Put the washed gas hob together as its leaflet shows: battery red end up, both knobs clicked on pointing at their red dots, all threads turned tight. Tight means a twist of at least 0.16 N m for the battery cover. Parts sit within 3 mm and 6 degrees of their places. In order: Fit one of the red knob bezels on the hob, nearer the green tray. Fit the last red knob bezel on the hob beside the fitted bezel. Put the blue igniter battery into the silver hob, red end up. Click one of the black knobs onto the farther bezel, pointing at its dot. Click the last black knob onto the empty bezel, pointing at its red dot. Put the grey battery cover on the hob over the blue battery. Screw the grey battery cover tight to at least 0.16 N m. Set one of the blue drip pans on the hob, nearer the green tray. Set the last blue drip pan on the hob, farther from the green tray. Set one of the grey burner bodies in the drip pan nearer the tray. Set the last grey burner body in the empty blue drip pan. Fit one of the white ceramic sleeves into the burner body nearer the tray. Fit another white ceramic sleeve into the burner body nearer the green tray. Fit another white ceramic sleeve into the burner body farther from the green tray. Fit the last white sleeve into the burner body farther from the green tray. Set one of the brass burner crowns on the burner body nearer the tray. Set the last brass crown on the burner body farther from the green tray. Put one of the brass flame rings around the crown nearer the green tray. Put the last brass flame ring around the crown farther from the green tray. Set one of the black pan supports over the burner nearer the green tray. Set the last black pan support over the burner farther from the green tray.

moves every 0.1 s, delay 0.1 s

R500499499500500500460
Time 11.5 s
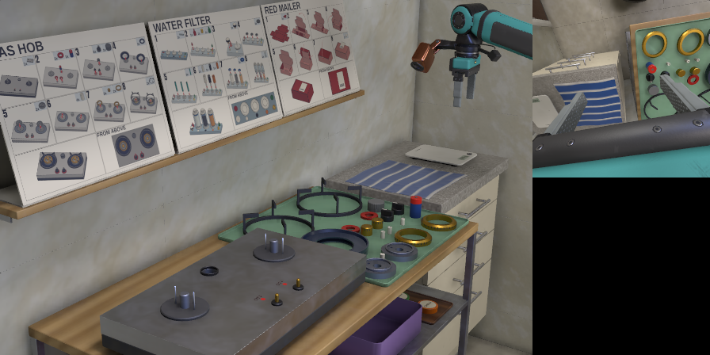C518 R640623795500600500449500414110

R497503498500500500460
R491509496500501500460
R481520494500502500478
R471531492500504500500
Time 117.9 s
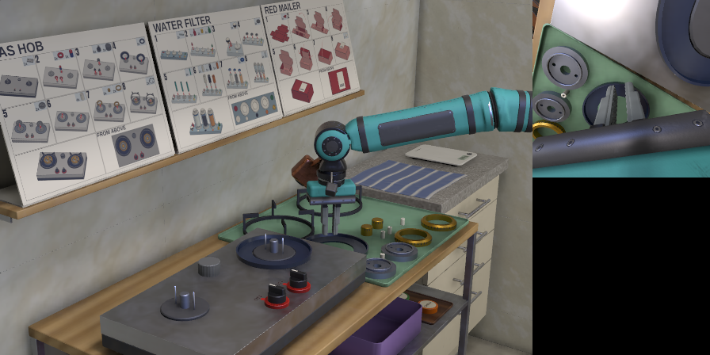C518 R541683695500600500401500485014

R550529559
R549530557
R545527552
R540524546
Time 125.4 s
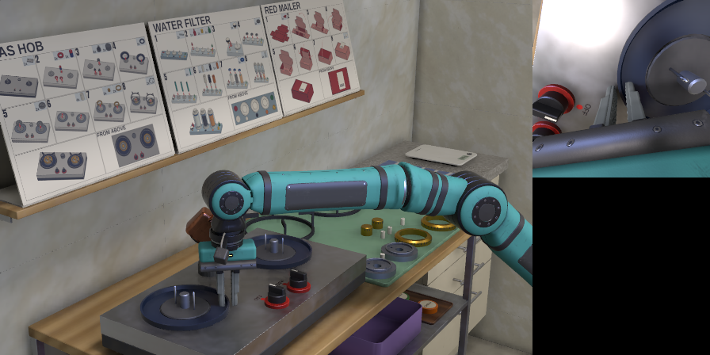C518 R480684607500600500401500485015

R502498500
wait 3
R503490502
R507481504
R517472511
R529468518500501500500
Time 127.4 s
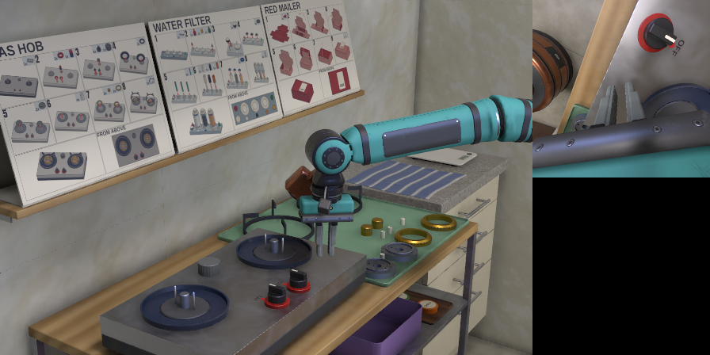C518 R535674645499600500400499490014

R561511565
R559514567501503499500
R555516569
R553518571501502500500
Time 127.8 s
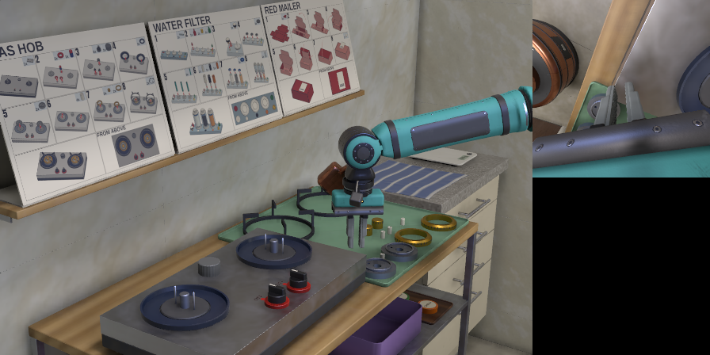C518 R553677665500600499400500493014

R549520572501502500500
R547521573501502500500
R546522573501502500500
R544523572501502500500
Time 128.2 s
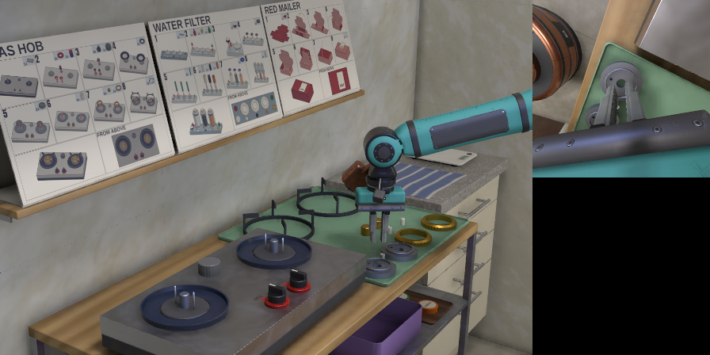C518 R569684686500600499400500495014

R540524566501502500500
R535524558
R527524544
R519522531
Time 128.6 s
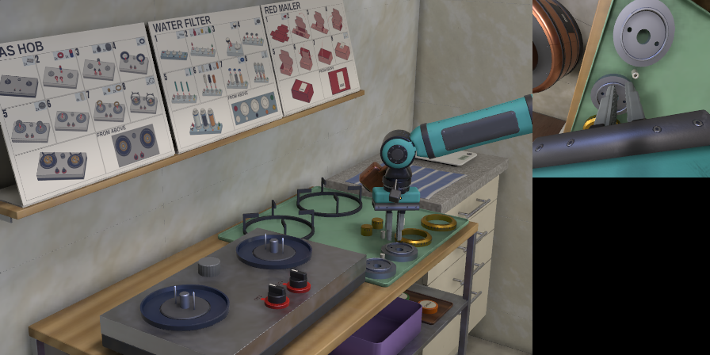C518 R581691707500600499400500498014

R510516517
R505509508
hold
hold
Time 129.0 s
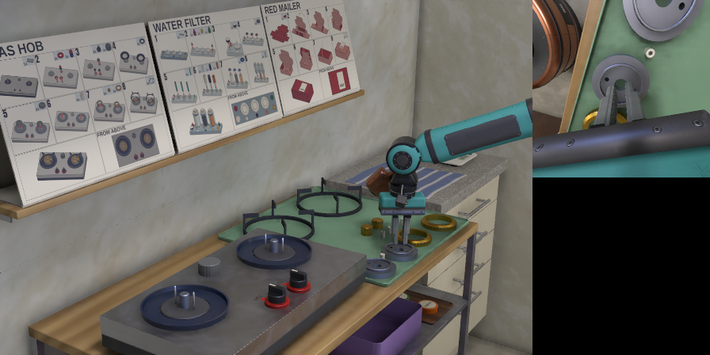C518 R586697714500600500400500498014

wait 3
R500499500
hold
hold
R500499500500500500540
R501499500500500500540
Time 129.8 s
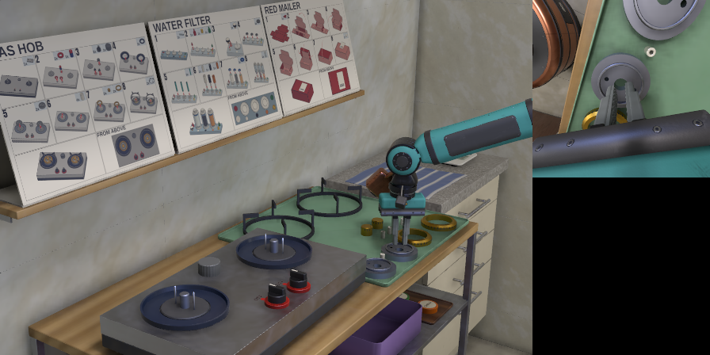C518 R586698715500600500400500498014

R501499500500500500540
R501499500500500500540
R501499500500500500540
R501499500500500500525
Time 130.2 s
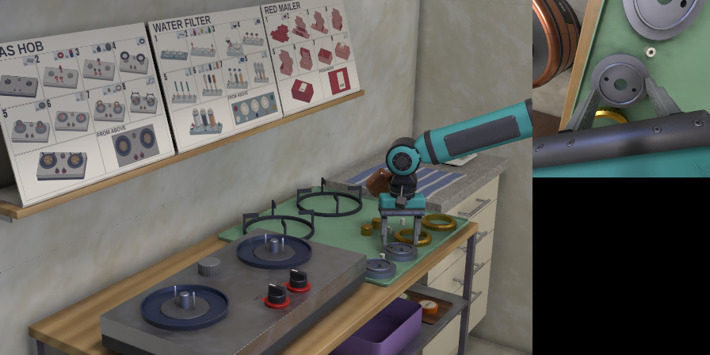C518 R586698715500600500400500498081

hold
hold
R501501499
R501505499
R501511499
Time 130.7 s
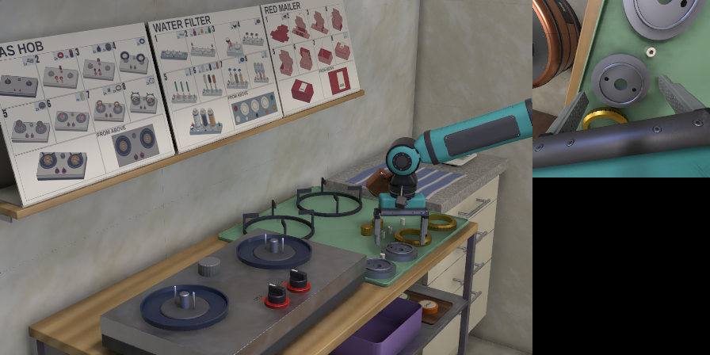C518 R586698715500600500400500498106

R501515500
R501517500
R501515500
R500510500
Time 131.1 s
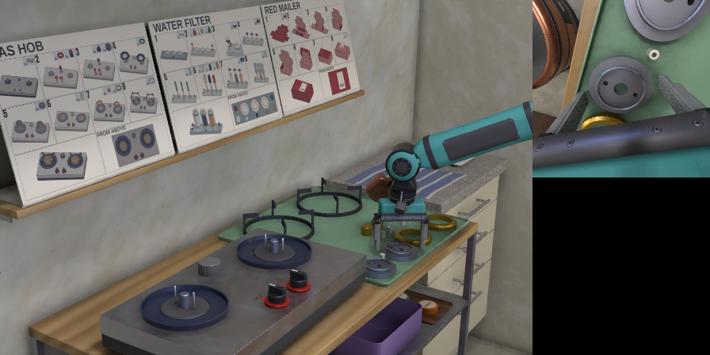C518 R586702715500600500400500498106

R500505500
hold
hold
hold
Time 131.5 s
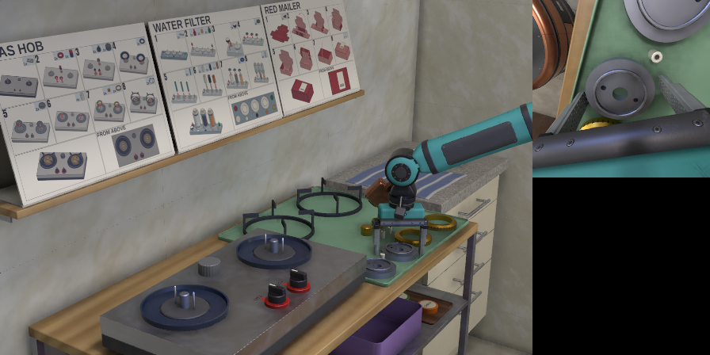C518 R585705715500600500400500498106

R501499500500501500460
R501499500500501500460
R501499500500500500460
R501499500500500501490
R501499500500500501490
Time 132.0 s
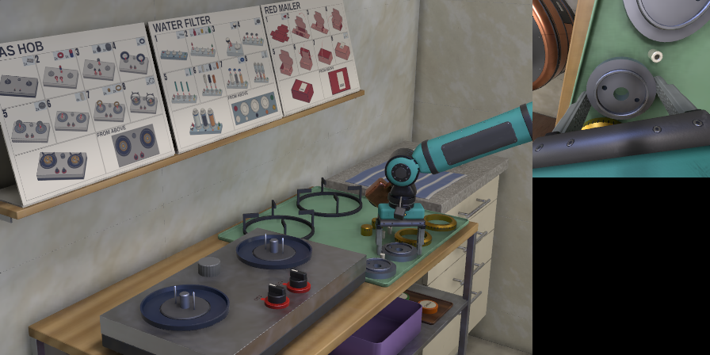C518 R585705715500600500400500498093

R501499500500500501490
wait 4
R499490499
R496481497
R486468492
